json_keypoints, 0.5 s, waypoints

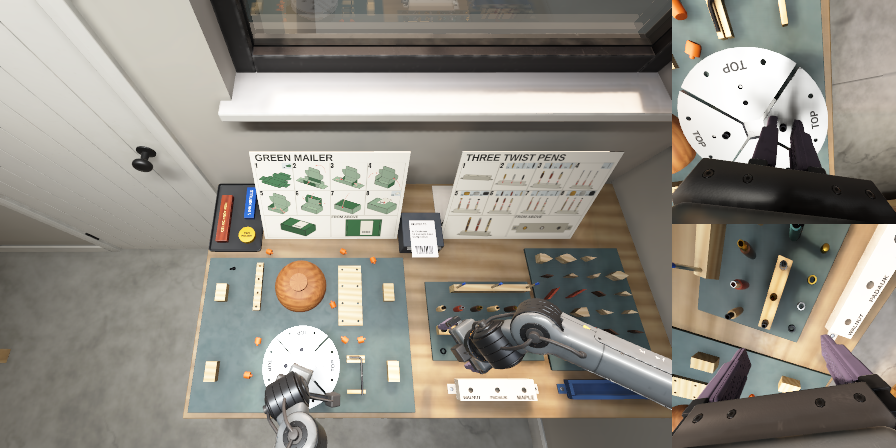R 219 -299 990, 0 0 -100, -86 -51 0, 94. L 125 90 940, -1 0 -100, -93 36 0, 20. Base. Head 0 69. Camera 216 0 1813, 36 0 -93, 0 -100 0
{"right": {"points": [219.2, -299.2, 1109.7, 268.0, -269.8, 989.7, 170.2, -328.3, 989.7]}, "left": {"points": [126.1, 90.9, 1060.0, 106.9, 97.6, 940.0, 143.9, 83.3, 939.9]}, "base": [0.0, 0.0, 0.000], "head": [0.001, 1.200]}

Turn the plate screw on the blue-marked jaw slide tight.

{"right": {"points": [219.0, -299.3, 1109.9, 267.9, -269.9, 989.9, 170.0, -328.4, 989.9]}, "left": {"points": [126.9, 91.2, 1060.1, 117.4, 95.6, 940.1, 135.2, 86.5, 940.0]}}
